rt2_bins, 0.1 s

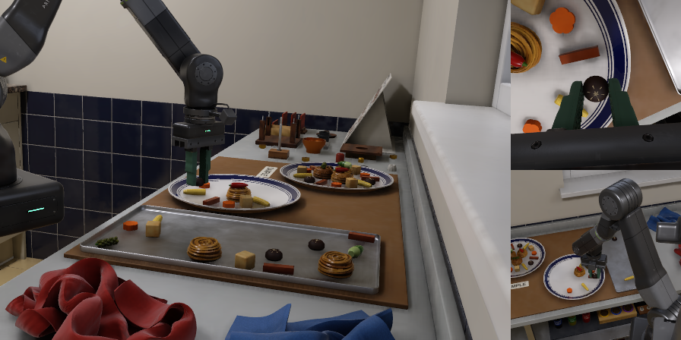R 351 327 66, 0 -1 -100, -3 -100 1, 26. Base. Camera 1138 -518 356, -59 78 -22, 79 61 6

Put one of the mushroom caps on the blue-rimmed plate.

0 127 130 121 128 128 128 199 128 128 128
